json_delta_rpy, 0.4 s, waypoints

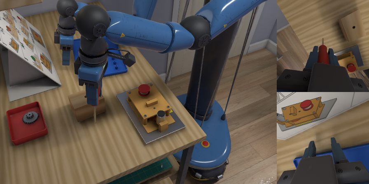R 455 -433 37, 19 -11 -98, -70 -71 -6, 42. L 657 -84 193, 10 -5 -99, -91 -40 -7, 27. Base. Camera 1008 293 723, -58 -39 -72, -55 83 0

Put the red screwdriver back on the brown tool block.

{"right": {"position": {"x": 0.0, "y": 0.4, "z": 0.2}}, "left": {"position": {"x": -50.6, "y": -98.5, "z": 24.4}, "rotation": {"roll": 0.0, "pitch": 5.0, "yaw": 32.5}, "grip": 0.00}, "base": {"forward": -0.1, "left": 0.1, "turn_left": 0.0}}
